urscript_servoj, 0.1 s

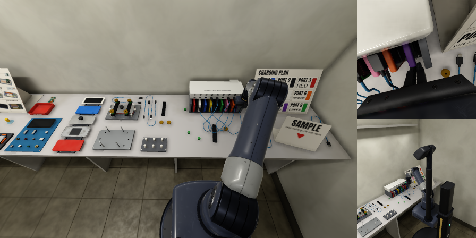R joints 25 70 46 3 58 -26, 646 -261 832, 11 0 -99, -1 -100 0, 6. Torso joints 523. Base. Head 0 52. Camera 16 152 1541, 61 0 -79, 0 -100 0
servoj([0.4341, 1.2224, 0.8082, 0.0502, 1.0144, -0.4467])
rq_move(242)
set_torso([0.523])
set_base([0.000, 0.000, 0.0000])
set_head([-0.0001, 0.9086])

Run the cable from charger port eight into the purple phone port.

servoj([0.4355, 1.2171, 0.8156, 0.0549, 1.0052, -0.4506])
rq_move(214)
set_base([0.000, 0.000, -0.0003])
set_head([-0.0029, 0.9059])
